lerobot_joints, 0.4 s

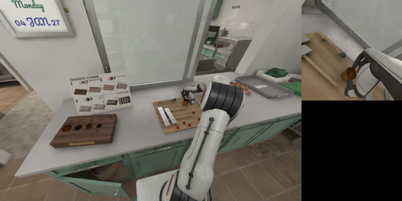R joints 40 30 85 25 56 -89, 650 -335 970, 1 1 -100, 98 19 1, 25, tips 22 32 159, 24 95 156, 9 62 98, -14 57 88, -30 57 79. Torso joints 486. Base. Camera 25 136 1563, 75 -17 -64, -21 -98 0
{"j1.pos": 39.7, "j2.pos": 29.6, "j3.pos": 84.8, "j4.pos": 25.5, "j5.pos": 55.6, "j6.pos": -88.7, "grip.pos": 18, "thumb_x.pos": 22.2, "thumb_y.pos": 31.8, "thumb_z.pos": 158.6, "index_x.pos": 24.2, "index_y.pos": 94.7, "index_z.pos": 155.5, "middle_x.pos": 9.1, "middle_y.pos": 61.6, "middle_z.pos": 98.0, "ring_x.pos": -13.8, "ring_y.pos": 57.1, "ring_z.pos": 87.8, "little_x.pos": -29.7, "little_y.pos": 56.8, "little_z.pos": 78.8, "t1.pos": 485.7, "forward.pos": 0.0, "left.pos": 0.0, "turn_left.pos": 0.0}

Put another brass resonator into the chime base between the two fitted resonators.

{"j1.pos": 39.7, "j2.pos": 29.4, "j3.pos": 84.5, "j4.pos": 25.1, "j5.pos": 56.0, "j6.pos": -88.3, "grip.pos": 8, "thumb_x.pos": 23.2, "thumb_y.pos": 37.5, "thumb_z.pos": 156.1, "index_x.pos": 25.0, "index_y.pos": 89.3, "index_z.pos": 154.0, "middle_x.pos": 9.1, "middle_y.pos": 61.5, "middle_z.pos": 92.2, "ring_x.pos": -14.2, "ring_y.pos": 58.4, "ring_z.pos": 82.1, "little_x.pos": -29.9, "little_y.pos": 58.3, "little_z.pos": 74.4, "t1.pos": 485.8, "forward.pos": 0.0, "left.pos": 0.0, "turn_left.pos": 0.0}
